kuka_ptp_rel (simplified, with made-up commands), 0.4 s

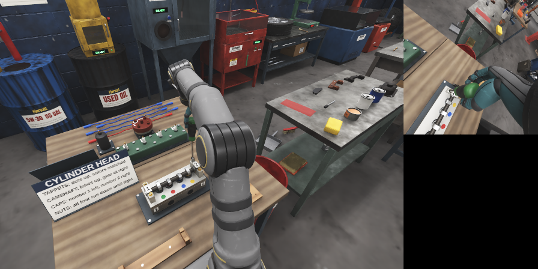R joints 25 26 11 70 -20 82 89, 509 -166 306, 10 35 -93, -17 -91 -37, 30, tips 10 20 104, 23 62 105, 6 64 105. Torso joints 593. Base. Camera 11 112 754, 64 -41 -65, -54 -84 0

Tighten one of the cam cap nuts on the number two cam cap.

PTP_REL {A1 5.10, A2 -10.94, A3 4.50, A4 18.32, A5 -2.83, A6 -25.39, A7 -37.51}
GRIP(37.8)
SET_thumb({thumb_x 0.3, thumb_y -4.1, thumb_z 0.3})
SET_index({index_x 0.4, index_y 4.3, index_z 0.2})
SET_middle({middle_x -0.2, middle_y 4.3, middle_z 0.1})
